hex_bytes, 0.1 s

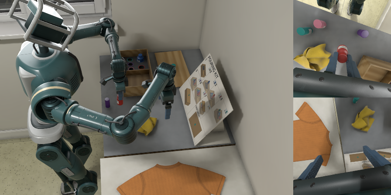R 90 1102 1007, 0 100 0, -20 0 98, 110. L -125 1283 1246, 0 100 -1, -21 1 98, 24. Base. Camera 1421, 1 72 69, 100 -1 0

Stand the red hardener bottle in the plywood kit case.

80080080080080080000078F8C47AF800800800FFF800800800
